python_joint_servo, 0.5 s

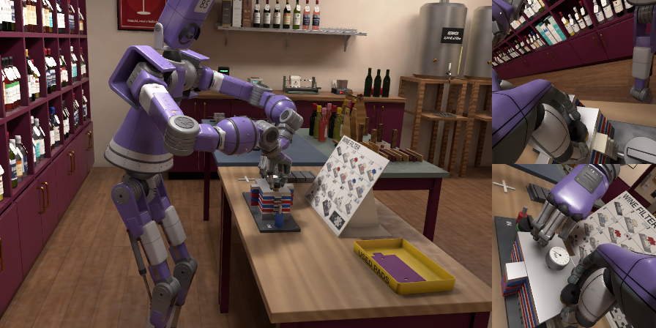R joints 70 43 -69 99 75 -55 -18, 467 -75 141, 0 -1 -100, 40 92 -1, 36, tips 14 21 124, 23 72 125, 7 72 125, -10 41 64. L joints 87 36 -90 90 110 -63 -69, 415 45 142, 0 0 -100, 40 92 0, 37, tips 16 -21 124, 24 -73 125, 7 -72 125, -10 -40 64. Torso joints 508. Base. Camera 772 -1634 618, -25 94 -25, 96 27 4
right.servo_j([1.223, 0.745, -1.202, 1.732, 1.316, -0.964, -0.316])
right.gripper.move(0.036)
right.move_thumb(0.014, 0.021, 0.124)
right.move_index(0.023, 0.072, 0.125)
right.move_middle(0.007, 0.072, 0.125)
right.move_ring(-0.010, 0.041, 0.064)
left.servo_j([1.514, 0.624, -1.575, 1.571, 1.921, -1.093, -1.211])
left.gripper.move(0.037)
left.move_thumb(0.016, -0.021, 0.124)
left.move_index(0.024, -0.073, 0.125)
left.move_middle(0.007, -0.072, 0.125)
left.move_ring(-0.010, -0.040, 0.064)
torso.move(0.508)
base.move(0.000, 0.000, 0.000)

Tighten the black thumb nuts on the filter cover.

right.servo_j([1.344, 0.516, -1.210, 1.268, 1.776, -1.407, -1.396])
right.gripper.move(0.037)
right.move_thumb(0.015, 0.021, 0.124)
right.move_index(0.023, 0.073, 0.126)
right.move_middle(0.006, 0.073, 0.126)
right.move_ring(-0.010, 0.041, 0.065)
left.servo_j([1.473, 0.805, -1.615, 1.957, 1.179, -0.744, 0.082])
left.gripper.move(0.036)
left.move_index(0.024, -0.072, 0.125)
left.move_middle(0.006, -0.073, 0.126)
left.move_ring(-0.010, -0.040, 0.066)
